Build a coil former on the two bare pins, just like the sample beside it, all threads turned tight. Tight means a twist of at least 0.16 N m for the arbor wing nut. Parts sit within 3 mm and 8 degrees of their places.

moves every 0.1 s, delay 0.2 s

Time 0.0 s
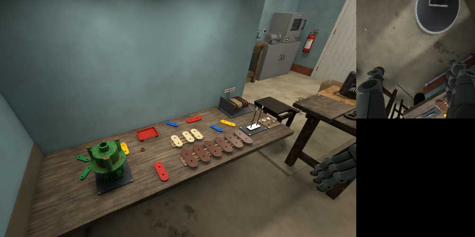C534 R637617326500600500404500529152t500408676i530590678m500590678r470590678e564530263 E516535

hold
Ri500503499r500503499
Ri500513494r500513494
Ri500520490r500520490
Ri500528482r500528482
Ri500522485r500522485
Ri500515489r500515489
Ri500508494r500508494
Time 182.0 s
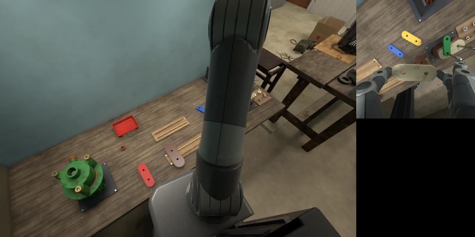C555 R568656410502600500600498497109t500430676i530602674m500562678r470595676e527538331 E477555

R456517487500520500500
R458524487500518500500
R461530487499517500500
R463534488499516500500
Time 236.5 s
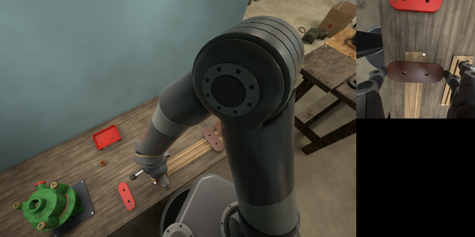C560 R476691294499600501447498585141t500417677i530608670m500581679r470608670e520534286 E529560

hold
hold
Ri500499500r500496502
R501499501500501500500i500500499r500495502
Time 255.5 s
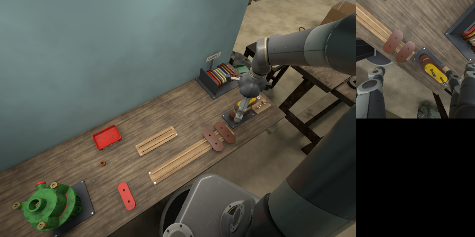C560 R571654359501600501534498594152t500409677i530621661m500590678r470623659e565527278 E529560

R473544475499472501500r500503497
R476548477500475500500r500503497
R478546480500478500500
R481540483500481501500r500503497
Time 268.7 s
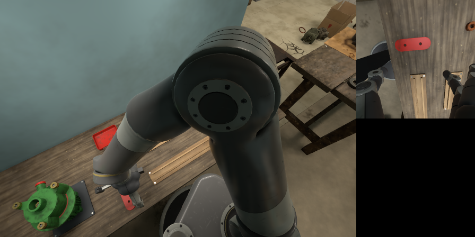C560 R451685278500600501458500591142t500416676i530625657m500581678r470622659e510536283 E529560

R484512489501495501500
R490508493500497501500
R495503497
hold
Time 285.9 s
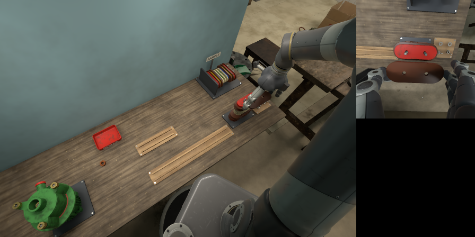C560 R594655366501600501585499552141t500416676i530595676m500580678r470594676e571533286 E529560

R488505518
R492507512
R496509506
R499508502501500500500e505504503
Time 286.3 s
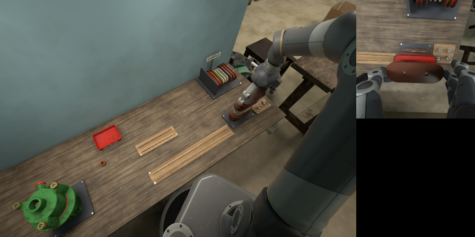C560 R590657373501600500585499552141t500416676i530595676m500580678r470594676e570536291 E529560

R500506500
R500504499
hold
hold
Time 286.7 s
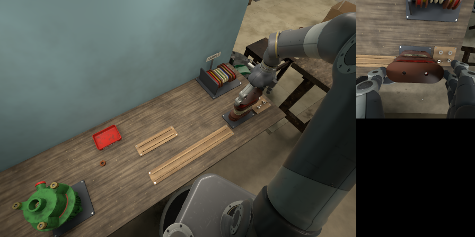C560 R589661375501600501585499552141t500416676i530595676m500580678r470594676e572538294 E529560

hold
hold
R500502500
R500505500
R500507500
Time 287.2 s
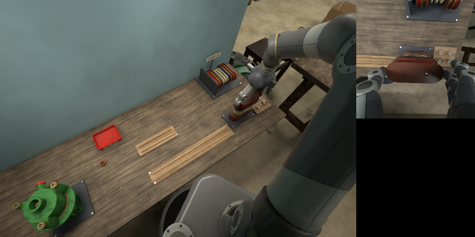C560 R588661375501600501585498552141t500416676i530595676m500580678r470594676e572538294 E529560

R500506500
R500505500
R500505500
hold
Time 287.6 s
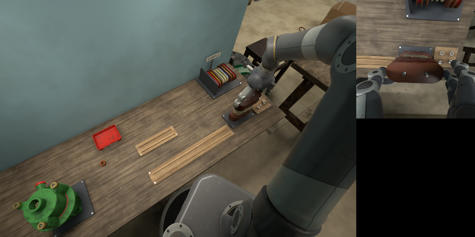C560 R589664375501600501585499552141t500416676i530595676m500580678r470594676e572539295 E529560

hold
hold
R500500500t500505502m500493502
Rt500501500m500500501
R500493500t500498500m500502500
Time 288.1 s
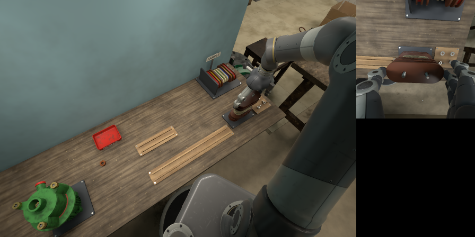C560 R589665376501600501585498552141t500416676i530595676m500580678r470594676e572539295 E529560

R500484500t500497500m500502500
R500478499499500501500t500495500m500503500
R501477500t500496500i500509496m500505500r500509496
R501482500i500517491m500505500r500517491
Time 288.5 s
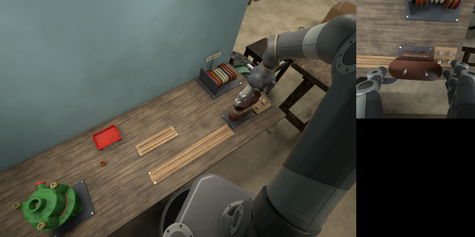C560 R588661376501600501585499552146t500413676i530595676m500583678r470594676e572538294 E529560

R500488500i500517490r500520488
R500494500t500499500i500516489r500519487
Ri500515489r500514489
Rr500510492
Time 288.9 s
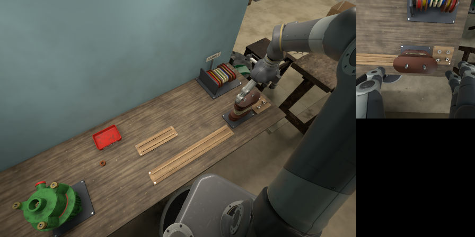C560 R589654376500600500585500552152t500410676i530610668m500589678r470611668e571536291 E529560

Ri500507494r500506495
Rt500504500i500503497m500496500
R503500503500499500500t500512500m500488500
R507500506500497500500
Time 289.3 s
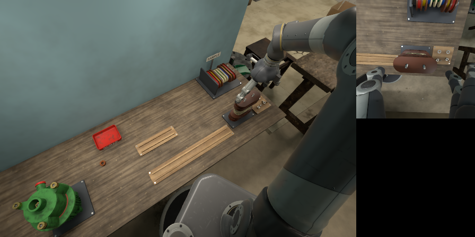C560 R589653376500600500585500552152t500409676i530623659m500589678r470623658e571536291 E529560

R509500507500496501500t500510499m500489499
R509500506500496500500t500507499m500489499
R508500507500497500500t500507500m500489500
R507500507500497500500t500506500m500488500
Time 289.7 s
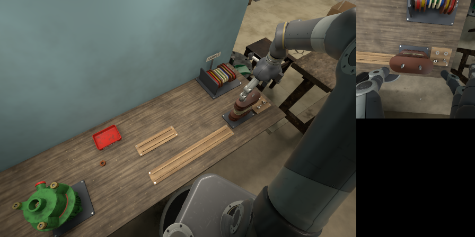C560 R592653378500600500583500556129t500422676i530624657m500574678r470624657e572537293 E529560

R508500507500497500500t500507500m500487500
R509500507500496500500t500508500m500488500
R509500507500496500500t500508500m500488500
R508500507500497500500t500509500m500488499
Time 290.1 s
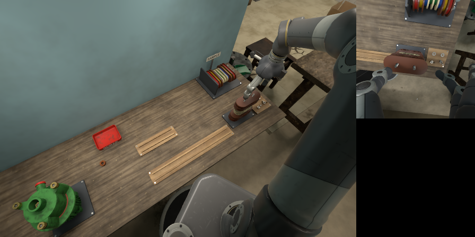C560 R595653381500600500580500560107t500429676i530624657m500560678r470624657e574540295 E529560

R508500506500497500500t500509500m500488495
R509500506501497500500t500509500m500488489
R509500507501497500500t500510500m500486484
R508499507500496500500t500510500m500489487
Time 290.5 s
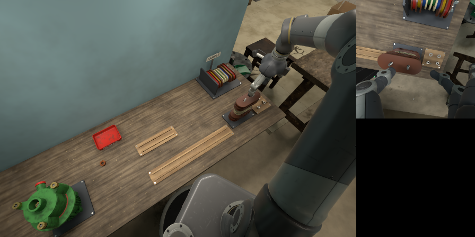C560 R599654384499600500577501564083t500438676i530624657m500545675r470624657e577542297 E529560

R507500507500496500500t500510499m500490492
R508500508500497499500t500511493m500490497
R509500507500497499500t500512488m500494499
R508500507500497500500t500512485m500495500
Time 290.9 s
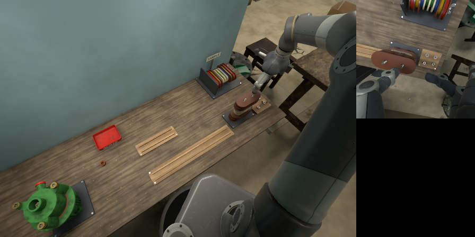C560 R602654387499600500573500568061t500447676i530624657m500532661r470624657e579545299 E529560

R508500507500497500500t500513487m500496500
R509500507500496500500t500510491
R509501507500496500500t500508496
R509502507500496500500t500505499
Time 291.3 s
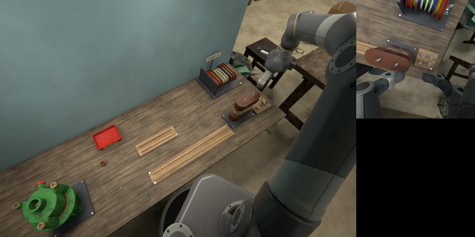C560 R606653390500600500569500572036t500465660i530624657m500524660r470624657e580548302 E529560

R510504508501496500500t500505501
R511506509501496500500t500503501
R511508509500496500500t500505499i500497502m500494498r500498502
R510511509500496500500t500503500i500501500m500499500r500501500
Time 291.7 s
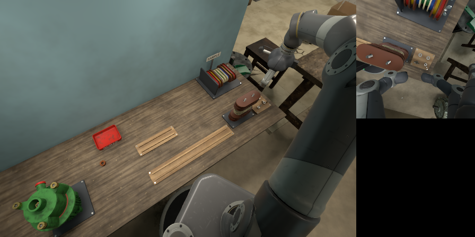C560 R610655393500600500565500576028t500471657i530624657m500523660r470624657e583552305 E529560

R510514509500496500500t500503499i500499501m500495498r500499501
R510517508500496500500t500507497i500496504m500490495r500495504
R510520508501496499500t500501500i500501500m500502501r500500499
R509522507501496499500t500500501r500504496
